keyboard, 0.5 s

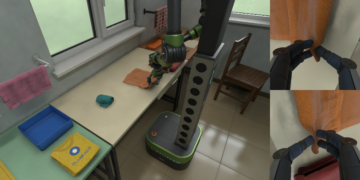R 216 771 1220, -32 92 22, -76 -39 52, 3, tips 0 -9 143, 12 11 145, -12 11 145. L 111 772 1056, -32 92 22, 77 39 -51, 2, tips 0 9 143, 12 -11 145, -12 -10 145. Base. Camera 979, -2 62 78, 100 3 0

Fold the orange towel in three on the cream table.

R> r39 i2 j2 x3 L> a3 r40 w2 i1 e1 j3 x2
